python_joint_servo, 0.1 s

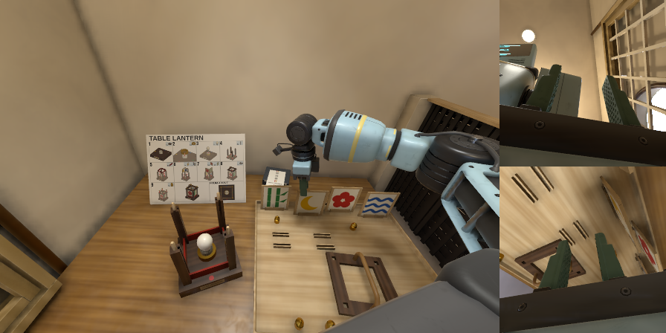R joints 102 47 -95 85 90 -97 -14, 493 -339 1042, -12 -14 -98, 79 -61 -1, 31. L joints -45 -2 2 117 2 88 6, 118 266 1050, 48 4 88, 4 100 -7, 52. Torso joints 512. Base. Camera 104 -27 1455, 78 -25 -57, -30 -95 0
right.servo_j([1.773, 0.819, -1.666, 1.487, 1.569, -1.699, -0.245])
right.gripper.move(0.031)
left.servo_j([-0.787, -0.031, 0.036, 2.043, 0.032, 1.535, 0.112])
left.gripper.move(0.052)
torso.move(0.512)
base.move(0.000, 0.000, 0.000)

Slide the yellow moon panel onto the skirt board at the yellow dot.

right.servo_j([1.765, 0.898, -1.686, 1.461, 1.521, -1.646, -0.505])
